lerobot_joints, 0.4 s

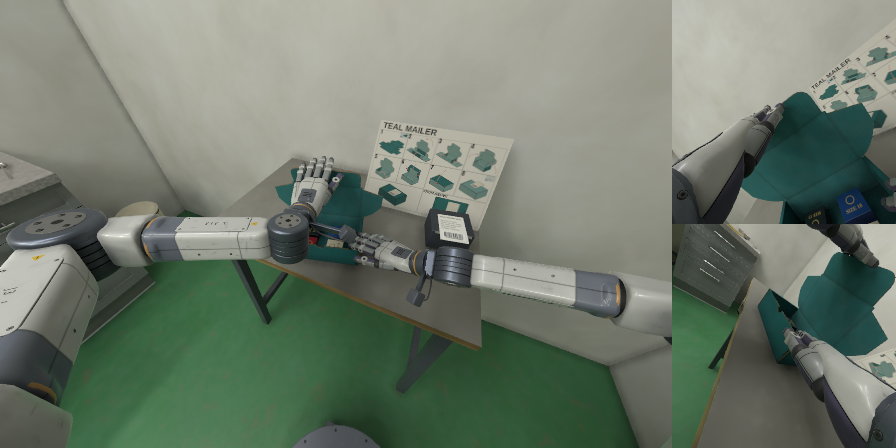R joints 68 59 -94 119 35 -26 40, 499 -115 817, 22 22 -95, 65 70 31, 32, tips 55 104 75, 27 145 96, 4 156 99, -19 150 91, -40 123 85. L joints 82 34 -94 119 -1 -75 92, 605 29 983, 67 -12 -73, -72 13 -68, 31, tips 56 -104 74, 26 -147 92, 4 -153 102, -18 -145 97, -40 -126 81. Torso joints 625. Base. Head 0 43. Camera 128 0 1342, 73 -1 -68, -1 -100 0
{"right_j1.pos": 68.4, "right_j2.pos": 59.4, "right_j3.pos": -94.4, "right_j4.pos": 119.5, "right_j5.pos": 35.5, "right_j6.pos": -25.7, "right_j7.pos": 39.5, "right_grip.pos": 33, "right_thumb_x.pos": 55.4, "right_thumb_y.pos": 103.6, "right_thumb_z.pos": 74.7, "right_index_x.pos": 27.2, "right_index_y.pos": 144.6, "right_index_z.pos": 95.6, "right_middle_x.pos": 3.6, "right_middle_y.pos": 156.0, "right_middle_z.pos": 99.0, "right_ring_x.pos": -18.8, "right_ring_y.pos": 149.9, "right_ring_z.pos": 90.9, "right_little_x.pos": -39.8, "right_little_y.pos": 123.1, "right_little_z.pos": 84.9, "left_j1.pos": 81.7, "left_j2.pos": 33.6, "left_j3.pos": -94.1, "left_j4.pos": 118.5, "left_j5.pos": -0.6, "left_j6.pos": -75.0, "left_j7.pos": 91.7, "left_grip.pos": 33, "left_thumb_x.pos": 56.2, "left_thumb_y.pos": -104.0, "left_thumb_z.pos": 74.0, "left_index_x.pos": 26.3, "left_index_y.pos": -147.3, "left_index_z.pos": 92.1, "left_middle_x.pos": 4.4, "left_middle_y.pos": -153.2, "left_middle_z.pos": 102.1, "left_ring_x.pos": -17.5, "left_ring_y.pos": -145.2, "left_ring_z.pos": 96.9, "left_little_x.pos": -40.2, "left_little_y.pos": -125.7, "left_little_z.pos": 81.2, "t1.pos": 625.1, "forward.pos": 0.0, "left.pos": 0.0, "turn_left.pos": 0.0, "pan.pos": -0.4, "tilt.pos": 43.2}

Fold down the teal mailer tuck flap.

{"right_j1.pos": 70.3, "right_j2.pos": 58.4, "right_j3.pos": -96.6, "right_j4.pos": 118.2, "right_j5.pos": 39.3, "right_j6.pos": -26.3, "right_j7.pos": 37.5, "right_grip.pos": 29, "right_thumb_x.pos": 56.2, "right_thumb_y.pos": 103.6, "right_thumb_z.pos": 75.0, "right_index_x.pos": 26.2, "right_index_y.pos": 142.6, "right_index_z.pos": 97.6, "right_middle_x.pos": 4.7, "right_middle_y.pos": 149.5, "right_middle_z.pos": 105.5, "right_ring_x.pos": -17.0, "right_ring_y.pos": 138.8, "right_ring_z.pos": 104.0, "right_little_x.pos": -39.8, "right_little_y.pos": 123.2, "right_little_z.pos": 84.7, "left_j1.pos": 79.7, "left_j2.pos": 33.3, "left_j3.pos": -95.1, "left_j4.pos": 117.0, "left_j5.pos": -2.8, "left_j6.pos": -73.9, "left_j7.pos": 92.8, "left_grip.pos": 30, "left_thumb_x.pos": 57.0, "left_thumb_y.pos": -104.0, "left_thumb_z.pos": 74.1, "left_index_x.pos": 28.3, "left_index_y.pos": -144.3, "left_index_z.pos": 94.1, "left_middle_x.pos": 4.5, "left_middle_y.pos": -153.2, "left_middle_z.pos": 102.1, "left_ring_x.pos": -17.3, "left_ring_y.pos": -144.9, "left_ring_z.pos": 96.9, "left_little_x.pos": -40.0, "left_little_y.pos": -120.9, "left_little_z.pos": 87.1, "t1.pos": 624.0, "forward.pos": -0.1, "left.pos": 0.1, "turn_left.pos": 0.0, "pan.pos": -0.4, "tilt.pos": 43.2}
